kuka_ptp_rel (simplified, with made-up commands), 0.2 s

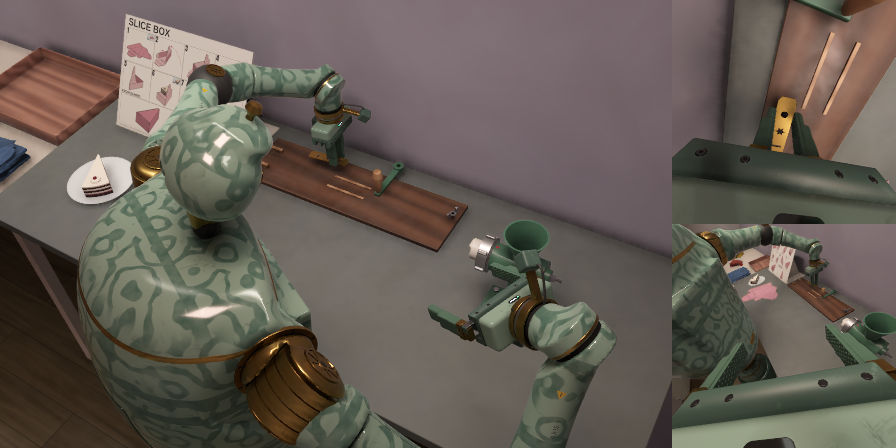R joints 39 42 6 119 -101 125 -75, 344 -214 1245, -9 90 -43, 99 11 1, 110. L joints 87 59 -110 63 -99 76 101, 496 501 909, 1 -5 -100, -86 -52 2, 23. Torso joints 392. Base. Camera -89 -749 2119, 28 63 -72, 86 -49 -9

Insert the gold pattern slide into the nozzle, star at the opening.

R: PTP_REL {A1 -0.02, A2 0.04, A3 -0.01, A4 -0.09, A5 0.01, A6 0.02, A7 -0.11}
L: PTP_REL {A1 0.55, A2 2.20, A3 2.41, A4 2.95, A5 3.39, A6 1.29, A7 3.53}
L: GRIP(0.0)
